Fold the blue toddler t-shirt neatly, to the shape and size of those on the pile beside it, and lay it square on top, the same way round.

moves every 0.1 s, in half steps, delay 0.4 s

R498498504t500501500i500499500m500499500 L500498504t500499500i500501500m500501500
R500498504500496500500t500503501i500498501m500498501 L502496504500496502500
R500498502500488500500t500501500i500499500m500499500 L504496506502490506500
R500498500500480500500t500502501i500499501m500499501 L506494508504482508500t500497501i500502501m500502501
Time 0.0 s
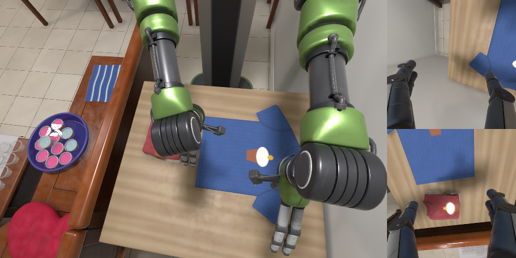C567 R489645300500600500480500402126t500425646i512573647m488573647e472563365 L536629250490588453518548586126t500575645i512426647m488426647e556566346

R500496500500474500500t500506502i500495501m500495501 L508494510506478510500t500493503i500505502m500505502
R500496498498472500500t500503501i500498501m500498501 L511492511507476512500t500497501i500503501m500503501
R500494498498470500500t500510503i500492502m500492502 L513492511509474512500t500491503i500507502m500507502
R500494500500468500500t500498499i500502499m500502499 L513492511509472514500t500502499i500499499m500499499
R500492500500468500500t500507502i500494502m500494502 L513492511509472514500t500491502i500507502m500507502
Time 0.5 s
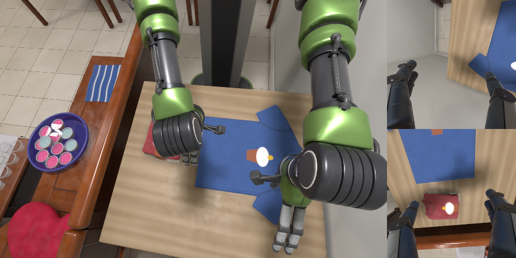C567 R489646300500600500489500401125t500429647i512571648m488571648e473561363 L537628251491588454509547588125t500571647i512429647m488429647e557566346

R500492500500466500500t500497497i500501498m500501498 L513492511507470514500t500503497i500499498m500499498
R500492500500466500500t500503500i500498500m500498500 L515492511507470514500t500497500i500503500m500503500
R500492500500464500500t500511502i500492502m500492502 L515492511509468514500t500489502i500509502m500509502
R500492500500464500500t500498499i500502499m500502499 L515490511509468514500t500501499i500499499m500499499
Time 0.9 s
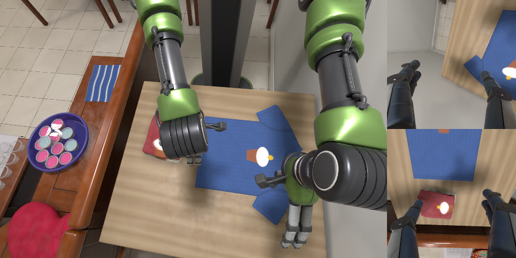C567 R489645299500600500504500400118t500433648i512568648m488568648e474559362 L539628252491590457494543590118t500568648i512432648m488432648e559567346

R500490500500462500500t500504500i500497500m500497500 L515490511509466514500t500495501i500504501m500504501
R500490498500462500500t500494497i500504497m500504497 L515490513509464514500t500506497i500496498m500496498
R500488498500460500500t500498498i500501498m500501498 L515490513511464513500t500502498i500499498m500499498
R500488498498458500500t500499498i500500498m500500498 L515490515511462513500t500502498i500499498m500499498
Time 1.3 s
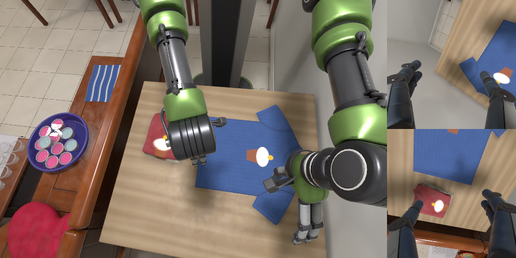C567 R489644298500600500523500403106t500440649i512563649m488563649e476558361 L541627253492591459475538589104t500560649i512438649m488438649e561568347

R500486500498458500500t500502499i500497499m500497499 L517490515511462513500t500499499i500502499m500502499
R498486500500456500500t500502500i500498500m500498500 L517492515509460514500t500498500i500501500m500501500
R498484500500456500500t500512502i500491502m500491502 L517490513509460514500t500489501i500508501m500508501
R498484498500454500500t500504501i500496501m500496501 L517490513509458516500t500498500i500502500m500502500
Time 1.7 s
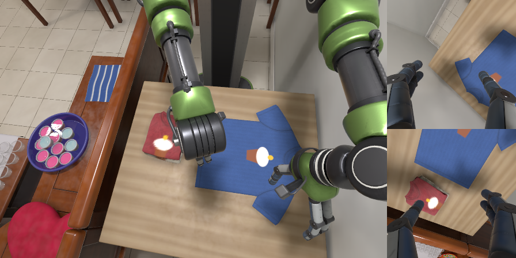C567 R489643297500600500544500410112t500436646i512565647m488565647e478558361 L544625255492592462455531584110t500564646i512437647m488437647e564569348

R500484498500454500500t500511501i500491501m500491501 L517490513509458514500t500491501i500508501m500508501
R500484498500454502500t500499498i500500499m500500499 L517490515511456513500t500500499i500501499m500501499
R500484498498454502500t500499498i500499499m500499499 L517488515511456513500t500499499i500502499m500502499
R500484498498454500500t500502500i500498500m500498500 L519488515511456513500t500497500i500503500m500503500
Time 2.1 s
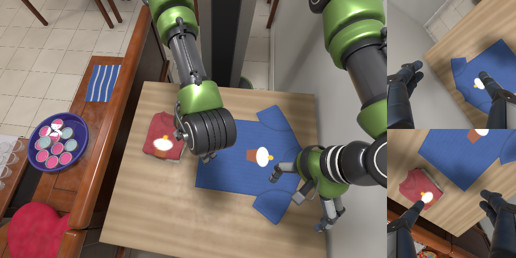C567 R490641297501600500567500426097t500444647i512558648m488558648e479561364 L547624257493594466433521571098t500557647i512442647m488442647e566571350

R500484498498452500500t500514500i500489500m500489500 L519490515509456512500t500486500i500511501m500511501
R500482498500452500500t500503500i500499500m500499500 L517490515509456512500t500497500i500503500m500503500
R500480496500452500500t500509499i500493500m500493500 L517490515509454512500t500490500i500509500m500509500
R498482496500452500500t500497499i500499499m500499499 L519490515511454511500t500503499i500499499m500499499
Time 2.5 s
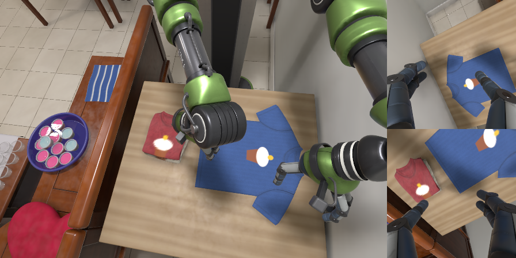C567 R490638296500600500584500446093t500445646i512555647m488555647e480564367 L551623259494595471416511553093t500555646i512445647m488445647e569573353

R498480496500452500500i500499499 L519490515511454511500t500500499i500500499m500500499
R498482496498452500500t500498500i500499500m500499500 L519488515510454509500i500500499m500500499
R500480496498452500500i500499500m500499500 L519490515508452510500
R500480498498452500500i500499500 L517488515508452508500t500499500i500501500m500501500
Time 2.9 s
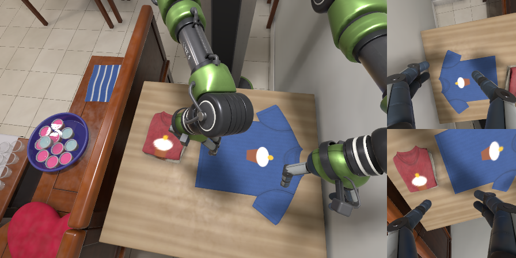C567 R490636295500600500595500468078t500454646i512549647m488549647e480567371 L553622261495596474406504533076t500546646i512452647m488452647e570575357

R500478498500452500500t500503500i500498500m500498500 L517490515508454508500t500497500i500502500m500502500
R500478496500452500500t500510500i500493500m500493500 L517488515508454508500t500492500i500506500m500506500
R500478496500452500500t500502500i500498500m500498500 L519490513508454508500t500497500i500503500m500503500
R500478496498452500500t500511499i500491500m500491500 L519490513508454508500t500490499i500509500m500509500
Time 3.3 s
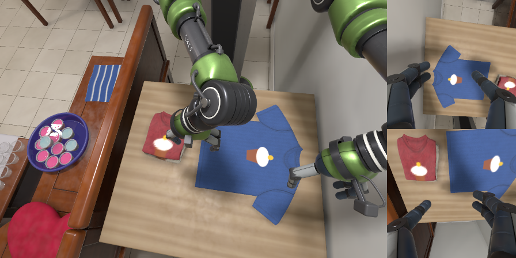C567 R490633293500600500600500495078t500452645i512548647m488547647e480570375 L557620263495597478400497507078t500548645i512453646m488453646e572578361

R500478496498452500500t500499500i500498500m500498500 L517490513508454506500t500499500i500501500m500501500
R500478496498454500500t500505500i500496500m500496500 L517490515508456506500t500499500i500501500m500501500
R500478496500454500500t500498500i500499500m500499500 L515490515508456504500i500501500m500501500
R498478498500456500500t500501500 L517490515508456504500t500499500i500501500m500501500
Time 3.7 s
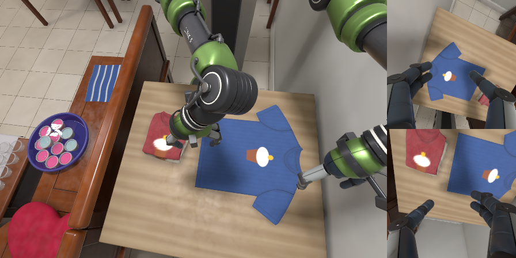C567 R491629292500600501597500526067t500459645i512543647m488543647e479573379 L560619265496598483403492477066t500541645i512457646m488457646e572580364

R498478498500456500500t500502500i500498500m500498500 L517490513506456504500t500497500i500502500m500502500
R500478496498456500500t500506499i500496499m500496499 L517490513506456504500t500491499i500507500m500507500
R500478496500458500500t500502500i500498500m500498500 L515490513506458504500t500498500i500502500m500502500
R500478496500458500500t500508499i500493499m500493499 L515490513506460502500t500490498i500508499m500508499
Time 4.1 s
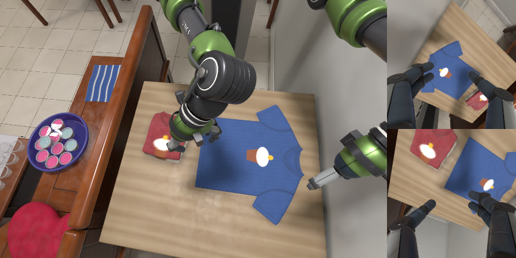C567 R491626291500600500588500547062t500461645i512540647m488540647e478575382 L563617267497599486411491456063t500540645i512459646m488459646e572581368

R500476496500460500500t500500501i500497500m500497500 L515492513506460502500t500501500i500502500m500502500
R500478498498460500500t500505500i500496500m500496500 L515492513506462502500t500496500i500503500m500503500
R500480498498462500500t500499501i500499501m500499501 L515490511506462502500t500503502
R498480498498464500500t500501500 L513490511506464500500t500500501i500500501m500500501
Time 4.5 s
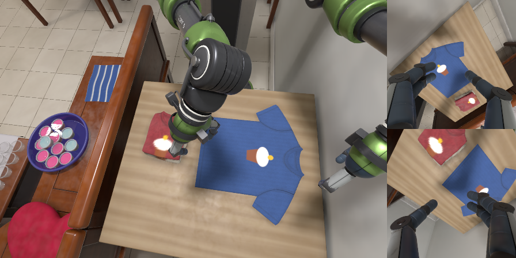C567 R491623290500600500574500567055t500464645i512537646m488537646e476577384 L566616269498599490424492435054t500535645i512463646m488463646e572583371

R498480498500464498500i500498500m500499500 L513490511506464500500t500499500i500501500m500501500
R498480498500466498500t500501500i500499500 L513492511506466500500t500494499i500504500m500504500
R498480498500466500500t500503500i500498500m500498500 L513492511506468500500t500498500i500502500m500502500
R500480498500468500500t500507499i500495499m500495499 L511494511506468500500t500493498i500506499m500506499
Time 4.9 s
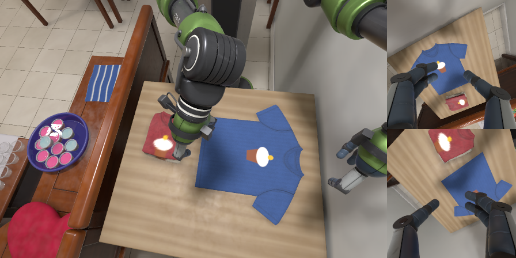C567 R491620290499600500557500582048t500468646i512533647m488533647e475578386 L569615271498600493440493420049t500533645i512467646m488467646e572583372

R500482498500470500500t500503500i500497500m500498500 L511494511504470500500t500501500i500502500m500502500
R500482500500472500500t500508498i500493499m500493499 L510492509504470500500t500497500i500503500m500503500
R500484500500472498500t500498500i500499500m500499500 L510492509504472498500t500502501i500499500m500499500
R498484500500472498500 L508492510504474498500t500497500i500502500m500502500
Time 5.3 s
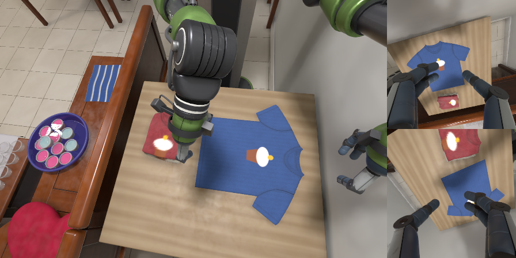C567 R491617289500600500540500592045t500470645i512531647m488531647e474579386 L571614272499600496457496410043t500529645i512469646m488469646e572584373

R498486500500478498500t500496501 L506494508504480498500t500502500i500501500m500501500
L502496506502488500500
hold
hold
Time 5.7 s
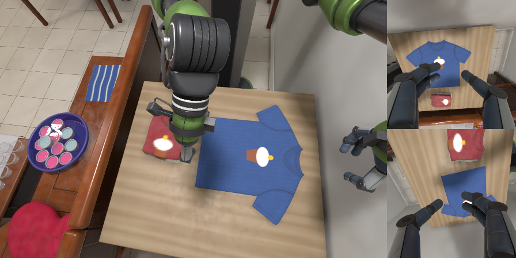C567 R491614288500600500524500597036t500474645i512527646m488527646e473579386 L573613274500600499473499404039t500527645i512471646m488471646e571584374

hold
hold
hold
R498498504 L498496504
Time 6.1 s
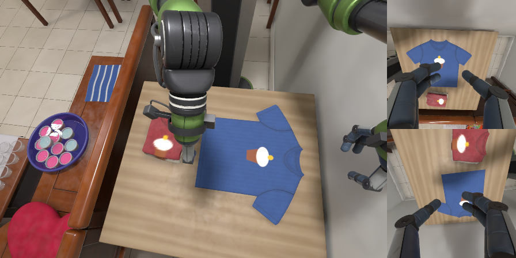C567 R491613288500600501517499599040t500471645i512528646m488528646e473579386 L573613274500600500480500402039t500529645i512472646m488472646e571584374

R496498506 L498496506
hold
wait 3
R500500502 L498500502
R500508502e502508496 L498508502e500508496
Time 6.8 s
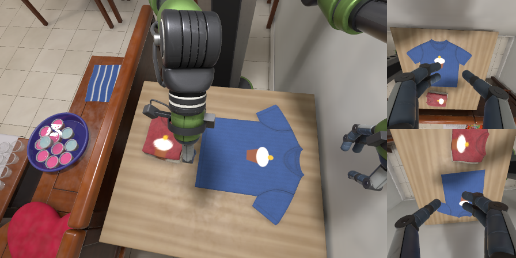C567 R491613288500600501517499599040t500471645i512528646m488528646e472579387 L574613275500600500480500402040t500529645i512472646m488472646e571584374

R498518502e502518496 L498518502e500520496
R498532502e500532498 L498530502e500532496
R498542502e500542498 L498542502e500542496
R498554502e500550498 L498552502e500550498
R498564502e500556500 L498564504e500556500
R498564504e500556500 L498564504e500558500
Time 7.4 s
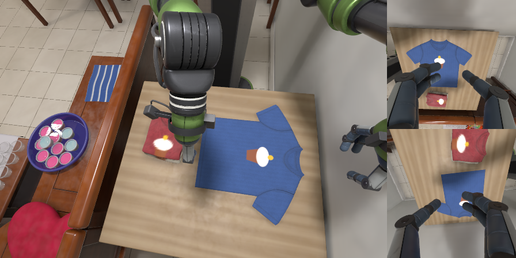C567 R491615288500600501517499599040t500471645i512528646m488528646e472581387 L573615275500600500480500402040t500529645i512472646m488472646e571587374

R498560504e500556500 L498560504e500556498
R498558502e500554498 L498556502e500554498
R500552502e502554498 L498552502e500554496
R500554502e502554498 L498552502e500554496
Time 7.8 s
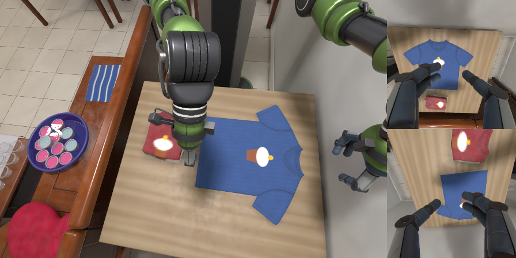C567 R491624288500600501517499599040t500471645i512528646m488528646e472590387 L573624275500600500480500402040t500529645i512472646m488472646e571595374

R500554502e500554498 L498554502e500554496
R498554502e500554498 L500552502e500554496
R498554502e500554498 L500554502e500554498
R498552502e500554498 L500552502e500554496
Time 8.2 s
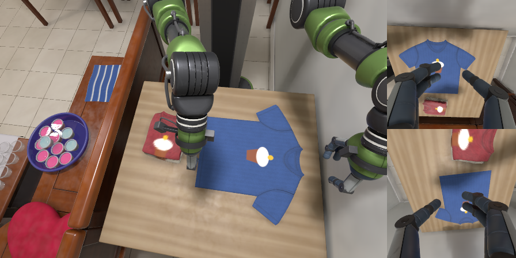C567 R491635288500600501517499599040t500471645i512528646m488528646e472599387 L573635275500600500480500402040t500529645i512472646m488472646e571605374

R498552504e500554498 L498554502e500554498
R498552504e500554498 L498552502e500554496
R498554502e500554498 L498552502e500554498
R498554502e500554498 L498552504e500554498
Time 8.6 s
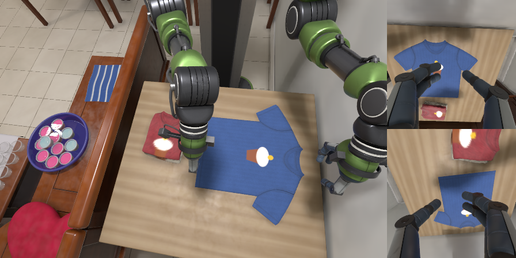C567 R491643288500600501517499599040t500471645i512528646m488528646e472608387 L573643275500600500480500402040t500529645i512472646m488472646e571614374

R498552502e502554496 L498550502e500554496
R498552502e500554498 L498554502e500554498
R500552502e502554498 L498552502e500554496
R500554502e502554498 L500554502e500554498
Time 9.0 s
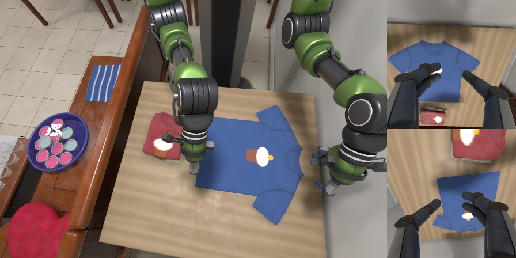C567 R491653288500600501517499599040t500471645i512528646m488528646e472617387 L573653275500600500480500402040t500529645i512472646m488472646e571623374

R500554502e500554498 L500554504e500554498
R498554502e500554498 L500552502e500554498
R498552502e500554498 L498552502e500554498
R498548502e500554498 L498548502e500554496
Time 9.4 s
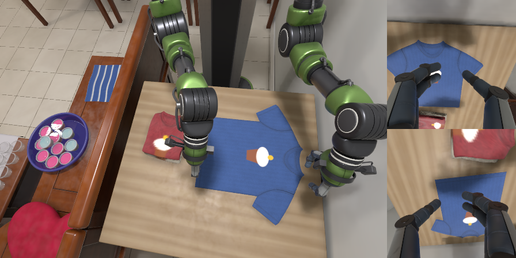C567 R491660288500600501517499599040t500471645i512528646m488528646e472626387 L573661275500600500480500402040t500529645i512472646m488472646e571632374

R498542502e502554496 L498542502e500554494
R498532502e502544496 L498532502e500544494
R498520502e502528496 L498520502e500528494
hold
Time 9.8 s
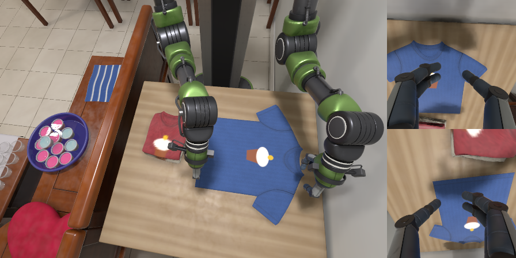C567 R491670288500600501517499599040t500471645i512528646m488528646e472635387 L573671275500600500480500402040t500529645i512472646m488472646e571641374

hold
hold
R500510504 L500508504
R500522502 L500520504
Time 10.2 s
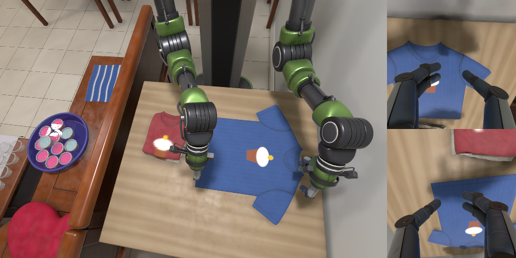C567 R491675288500600500517499599040t500471645i512528646m488528646e472641386 L573675275500600500480500402040t500529645i512472646m488472646e571647374

R500532502 L500530504500498500500
R500538502 L500536502
R502542502 L500540502
R502546502498498500500 L500544504500498500500
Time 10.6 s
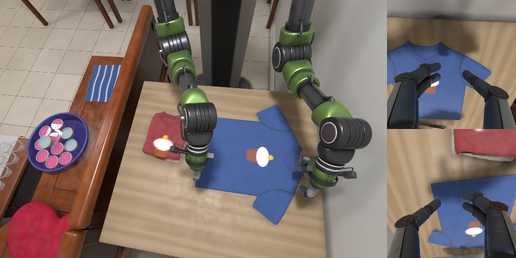C567 R491676288500600501517499599040t500471645i512528646m488528646e472641387 L573676275500600500480500402040t500529645i512472646m488472646e571647374

R502548502 L500548504
R502550500 L502550504498496498500
R500550500 L502550504
R500550502 L500548504
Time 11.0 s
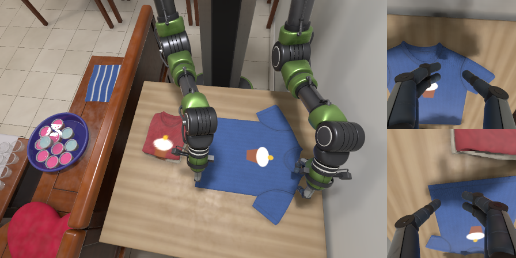C567 R492683288500600501517499599040t500471645i512528646m488528646e472642388 L574683275500600500481500402039t500529645i512472646m488472646e571647376

R500546502 L500544504500498500500
R500542502 L500542504
R502538502 L500538504500498500500
R500532502498498500500 L500532504
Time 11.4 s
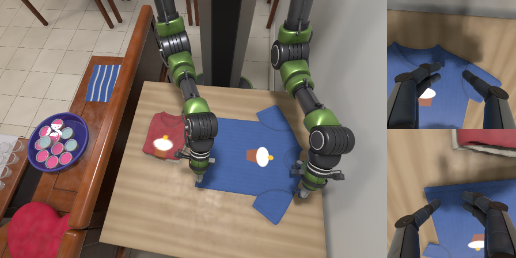C567 R492691288500600500516500599040t500471645i512528646m488528646e472643389 L574691275500600500482500402039t500529645i512472646m488472646e571648378

R500522502 L500520504
hold
R498504502500500500500
hold
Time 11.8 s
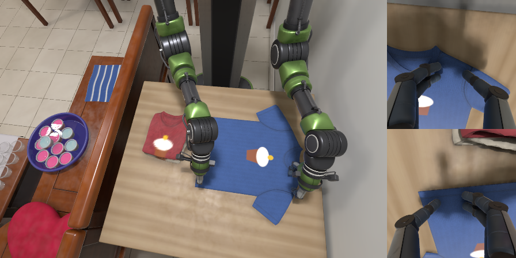C567 R492698288500600500516500599040t500471645i512528646m488528646e472643389 L574698275500600500483500401039t500529645i512472646m488472646e571648379

Ri500500501m500500501
L498500500
Ri500500501
R498506502 L498502500t500500501i500499501m500499501
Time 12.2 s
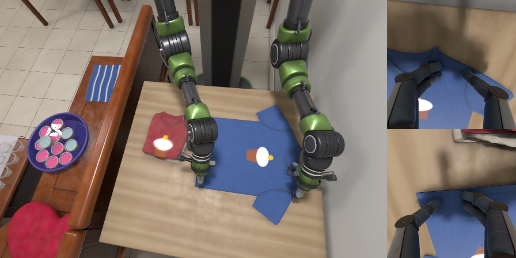C567 R492699288500600500515500599040t500471645i512528646m488528646e472643389 L574699276500600500483500401039t500529645i512472646m488472646e571648379

R500508502 L498504500
R500510502 L500506502
L500508502
R498512502t500499501
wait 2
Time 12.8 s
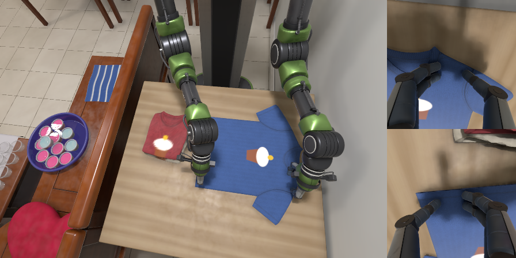C567 R492699288500600500515500599040t500471645i512528647m488528647e472642388 L574699275500600500483500401039t500529646i512472647m488472647e571648379

Lt500501500
Ri500501500
Rt500501500i500499500 Lt500499500i500501500m500501500
R500510502t500505498i500496499m500496499 L498506502t500494499i500505499m500504499
R500508504t500511497i500491498m500491498 Lt500488497i500509498m500509498
Rt500520493i500485496m500484496 L500504502t500479493i500516496m500516496
Rt500526489i500479494m500479494 Lt500474489i500521493m500521493
R498504502t500521491i500482495m500482495 Lt500481492i500517495m500517495
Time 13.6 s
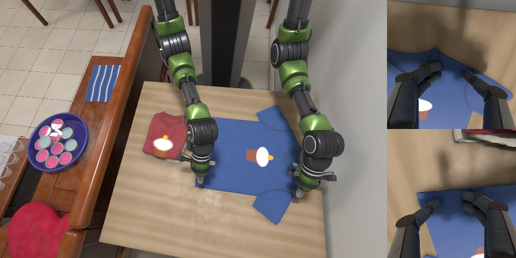C567 R492699288500600500515500599039t500472646i512528646m488528647e472642388 L574699275500600500483500401039t500528645i512472647m488472647e571648379

Rt500509498i500490498m500490498 Lt500493499i500508499m500508499
Rt500500503i500497501m500497501 Lt500502504i500501502m500501502
Rt500496504i500500502m500501502 Lt500504504i500499502m500499502
Rt500496504i500501502 Lt500504503
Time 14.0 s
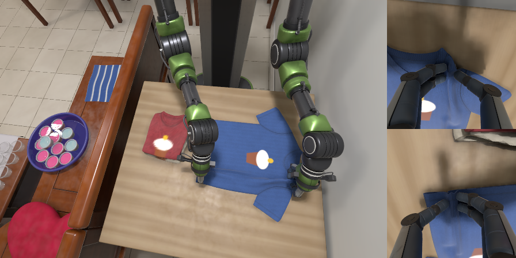C567 R492700288500600500515500599000t500495637i512511642m488511642e472643389 L574700275500600500483500401000t500505637i512490642m488490642e571649379

Rt500494504i500503502m500504502 L498500502t500505502i500497501m500497501
Rt500489504i500508503m500508503 Lt500509503i500493502m500493502
Rt500487504i500510503m500510503 Lt500512503i500490503m500490503
Rt500488503i500510503m500510503 Lt500511503i500491503m500491503
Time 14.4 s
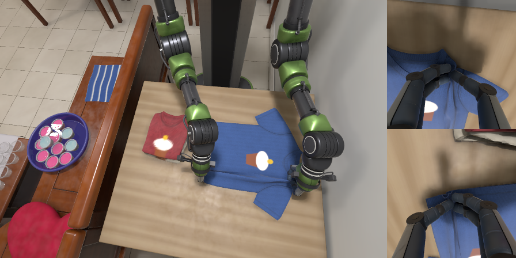C567 R492700288500600500515500599000t500494640i512509643m488509643e472643389 L574700275500600500483500401000t500507641i512490644m488490644e571648379

Rt500490502i500510502m500509502 Lt500509502i500492502m500492502
Rt500491502i500509502m500508502 Lt500507501i500493501m500493501
Ri500508502m500507502 Lt500505501i500494501m500494501
Rt500497501i500504501m500504501 Lt500502501i500498501m500497501
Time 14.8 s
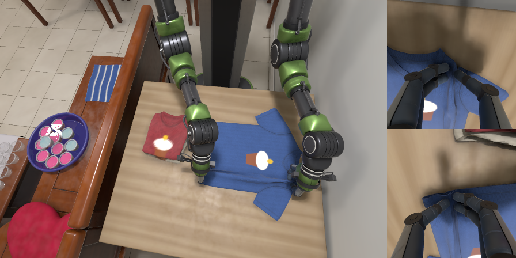C567 R492699288500600499515501599015t500483644i512515645m488516645e472643389 L574699275500600500483500401017t500518645i512483646m488483646e571648379

Rt500507498i500495499m500495499 Lt500492498i500506499m500506499
Rt500516494i500488496m500488496 Lt500482493i500514496m500514496
Rt500523490i500482494m500482494 Lt500474488i500521492m500520492
Rt500521490i500483494m500483494 Lm500517493
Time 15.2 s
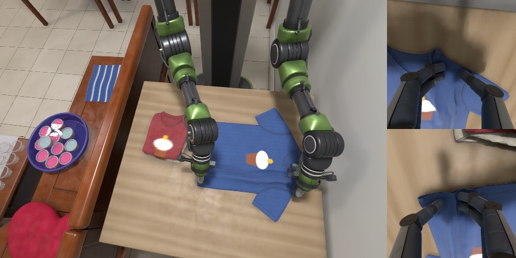C567 R492699287500600499515501599025t500478646i512520646m488520646e472642389 L574699275500600500483500401026t500522645i512479646m488479646e571648379

Rt500512495 Lt500491496i500509497m500509497
Rt500508497i500492498m500492498 Lt500494499i500506499m500506499
Rm500493498
Rt500511496i500490497m500490497 Lt500490496i500509497m500509497
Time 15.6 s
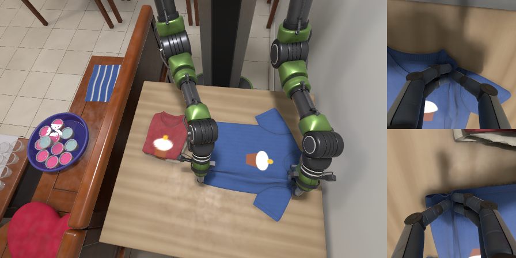C567 R492700288500600500515500599000t500494639i512508642m488508642e472643389 L574700275500600500483500401000t500505639i512492642m488492642e571649379

Rt500516492i500487494m500487494 Lt500484492i500515494m500514494
Rt500517491i500486493m500486493 Lt500483491i500516493m500515493
Rt500517490i500485493m500485493 Lm500516493
Lt500483490i500516492
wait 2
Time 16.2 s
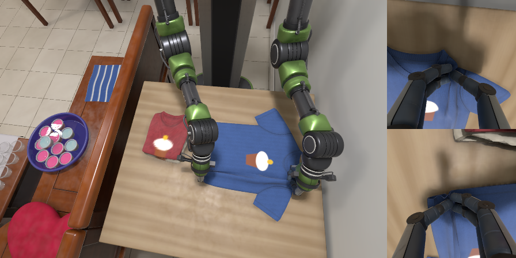C567 R492700288500600500515500599000t500495641i512507643m488507643e472643389 L574700276500600500483500401000t500505641i512493644m488494644e571649379

Ri500485493
Rm500485493 Lm500516492
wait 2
R498496502 L500494500
R498490502 L500488502
R498482504 L500480502
R498476506t500517490m500485493 L500476506i500516492
R499474514i500485493 L503472514
R501472522 L503472522
R501472528 L505470528
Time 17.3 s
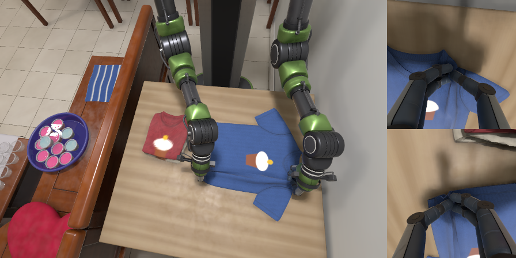C567 R492698288500600500515500599000t500495641i512506643m488506644e472643389 L574698275500600500483500401000t500505641i512493644m488494644e571649379

R502468532 L505470530
R502468534 L506468532
R502468534 L506468534
R504466534 L506466536
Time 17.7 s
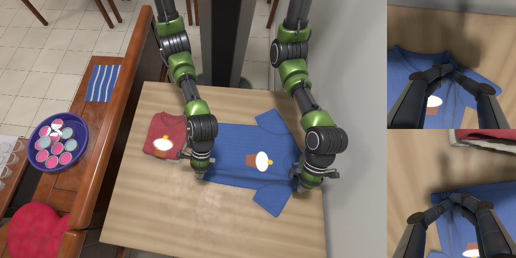C567 R493694290500600500515500599000t500495641i512506644m488506644e472644391 L575694278500600500483500401000t500505641i512494644m488494644e571649381

R504466536 L506466538
R504464538 L506464538
R504464538 L506462538
R504464540 L504464538
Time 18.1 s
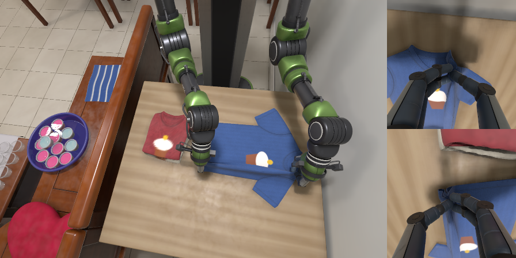C567 R493689296500600499515501599000t500495641i512506644m488506644e471646396 L576689284500600500483500401000t500505641i512494644m488494644e571650385

R504464540 L504464538
R504464540t500518490 L504462540
R504464540 L506462540
R506462540 L506462540
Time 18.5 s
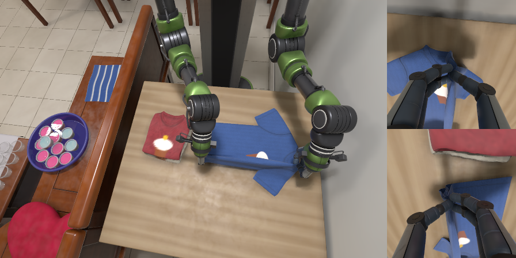C567 R494684301500600499515501599000t500495641i512506644m488506644e471647400 L577683289500600500483500401000t500505641i512494644m488494644e571651389

R506464540 L506464538
R504464538m500484492 L504464540
R504464536 L504464538
R504466536 L504464536
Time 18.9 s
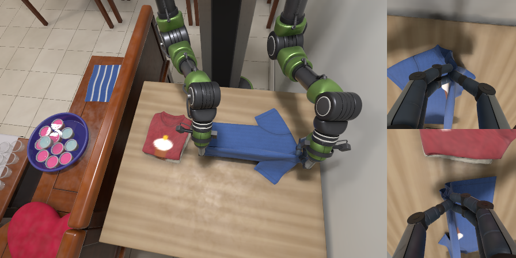C567 R495677309500600499515501599000t500495641i512506644m488506644e470649403 L578677296500600500483500401000t500505641i512494644m488494644e571652393

R504466536 L506466536
R504468536 L506468534
R504468534 L504468534
R504470532 L504470532
